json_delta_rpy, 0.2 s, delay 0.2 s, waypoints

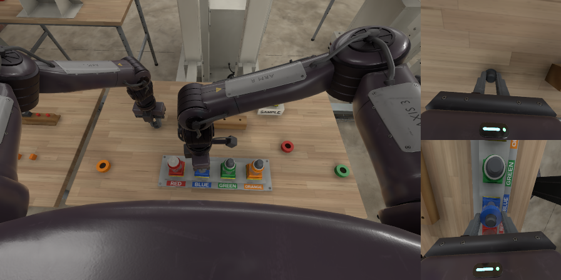R 349 42 109, 0 0 -100, -99 -14 0, 46. L 552 253 18, 0 0 -100, 0 -100 0, 21. Base. Head 2 62. Camera 122 5 694, 47 2 -88, 4 -100 0

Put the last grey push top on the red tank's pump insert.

{"right": {"position": {"x": -0.6, "y": 0.1, "z": -0.3}, "rotation": {"roll": -0.2, "pitch": 0.3, "yaw": -38.4}, "grip": 0.29}, "left": {"position": {"x": 0.4, "y": -0.2, "z": -0.4}, "rotation": {"roll": 0.0, "pitch": -0.6, "yaw": 0.0}, "grip": 0.00}, "base": {"forward": 0.1, "left": -0.3, "turn_left": 0.0}, "head": {"pan": 0.5, "tilt": -0.5}}
